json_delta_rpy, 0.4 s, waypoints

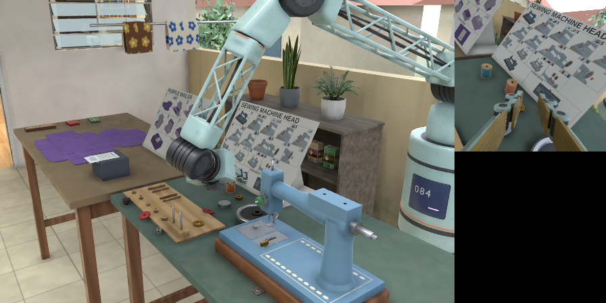R 619 -370 95, -75 -44 -50, -61 76 23, 35. Base. Camera 1348 634 610, -54 -78 -32, -82 57 -1

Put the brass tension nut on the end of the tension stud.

{"arm": {"position": {"x": -25.1, "y": -24.3, "z": -45.6}, "rotation": {"roll": -10.6, "pitch": -7.6, "yaw": -8.0}}, "base": {"forward": 0.0, "left": -0.2, "turn_left": 0.0}}
